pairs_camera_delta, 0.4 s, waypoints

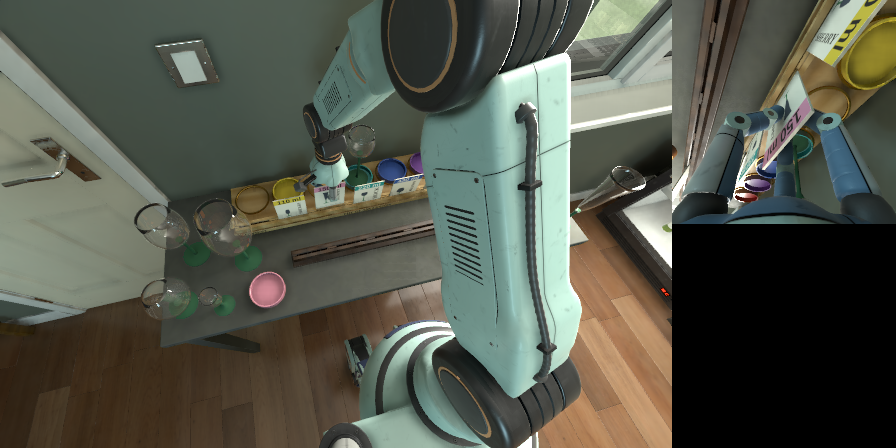R -17 -83 737, 0 47 88, -24 -86 45, 0, tips 0 -7 146, 6 5 145, -4 5 145. Base. Head -14 62. Camera 717, 0 -47 -88

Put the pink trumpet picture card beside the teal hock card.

position x=+2 y=+2 z=+4 rotation rx=+0.0 ry=+0.2 rz=+0.4 grip=+45 thumb thumb_x=+0 thumb_y=+32 thumb_z=-26 index index_x=-33 index_y=-22 index_z=-36 middle middle_x=+34 middle_y=-23 middle_z=-39 | base forward=+0 left=+0 turn_left=+0.0 | head pan=+0.1 tilt=+0.0
